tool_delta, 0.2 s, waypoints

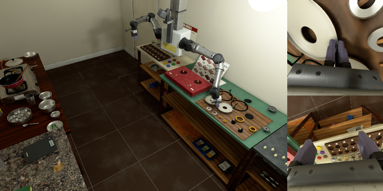R -132 1027 2490, 0 100 0, -41 0 91, 94. L 736 1334 1477, 35 93 -11, -88 37 30, 5. Base. Camera 2165, -1 63 78, 100 1 0

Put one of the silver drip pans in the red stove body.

R500500500500500499500 L500484462500500500495 B500500500
